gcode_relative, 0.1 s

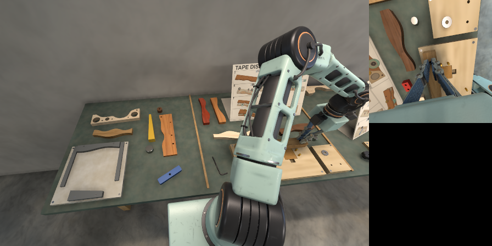R 323 -465 76, 1 1 -100, -100 -10 -1, 9. Base. Camera -5 126 681, 62 -7 -78, -11 -99 0

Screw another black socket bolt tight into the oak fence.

G91 G1 X0.0 Y0.0 Z0.0 A0.0 B0.0 C0.0 S0.0
